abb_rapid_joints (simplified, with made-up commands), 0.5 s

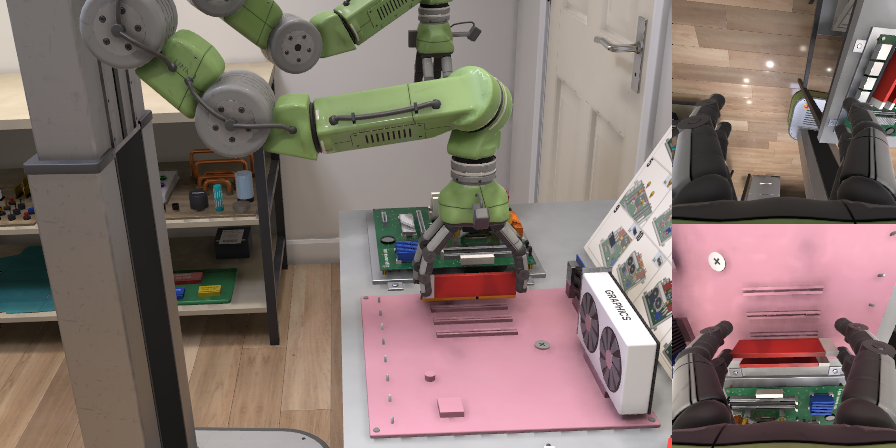R joints -2 -16 49 64 137 120 -43, 466 -192 57, 0 -4 -100, -100 -7 0, 114, tips 18 -65 147, 18 65 147, -18 71 145, -18 -72 145. L joints 24 -9 46 82 75 -165 149, 435 356 169, 0 0 -100, 13 -99 0, 126, tips 18 74 147, 18 -74 147, -18 -74 147, -18 74 147. Torso joints 788. Base. Camera 368 -1186 588, -8 91 -41, 100 7 -4
T_ROB_R: MoveAbsJ [-2.4,-15.9,48.9,64.2,136.6,119.9,-42.9], v10, fine, tool0;
T_ROB_R: g_MoveTo 113.9;
T_ROB_R: Set_thumb [18.4,-65.1,146.7];
T_ROB_R: Set_index [18.4,64.8,146.6];
T_ROB_R: Set_middle [-18.4,71.3,144.7];
T_ROB_R: Set_ring [-18.4,-71.7,144.6];
T_ROB_L: MoveAbsJ [24.1,-9.3,45.7,81.8,75.3,-165.1,148.9], v10, fine, tool0;
T_ROB_L: g_MoveTo 126.1;
T_ROB_L: Set_thumb [18.4,74.0,146.6];
T_ROB_L: Set_index [18.4,-74.1,146.5];
T_ROB_L: Set_middle [-18.4,-74.1,146.5];
T_ROB_L: Set_ring [-18.4,74.1,146.5];
Set_torso [788.2];
Set_base [0.0,0.0,0.0];

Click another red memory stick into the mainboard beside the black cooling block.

T_ROB_R: MoveAbsJ [-5.4,-13.4,51.8,62.3,133.3,125.5,-43.5], v80, fine, tool0;
T_ROB_R: g_MoveTo 113.8;
T_ROB_R: Set_thumb [18.4,-64.7,147.1];
T_ROB_R: Set_index [18.4,65.4,146.6];
T_ROB_R: Set_middle [-18.4,29.2,148.8];
T_ROB_R: Set_ring [-18.4,-29.1,148.6];
T_ROB_L: MoveAbsJ [24.1,-9.1,45.6,81.8,75.3,-165.0,148.8], v10, fine, tool0;
Set_base [0.0,-0.1,0.0];
